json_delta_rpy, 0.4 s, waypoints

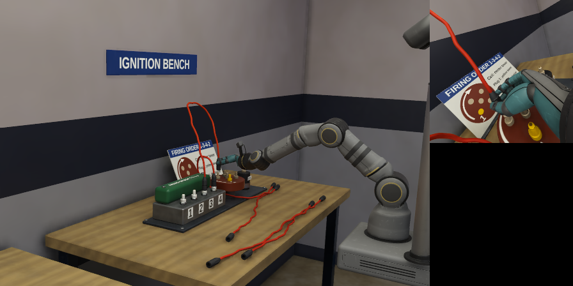R 744 -69 155, 92 24 -30, 26 -97 0, 12, tips 13 26 104, 18 50 105, 3 50 105. Base. Camera -188 1631 556, 48 -86 -16, -87 -50 3

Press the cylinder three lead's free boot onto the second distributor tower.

{"arm": {"position": {"x": 2.2, "y": -0.2, "z": -11.1}, "grip": 0.00, "thumb": {"thumb_x": 2.0, "thumb_y": 19.3, "thumb_z": -6.6}, "index": {"index_x": -0.6, "index_y": -12.3, "index_z": -4.6}, "middle": {"middle_x": 0.5, "middle_y": -6.7, "middle_z": -2.8}}, "base": {"forward": 0.0, "left": 0.1, "turn_left": 0.0}}
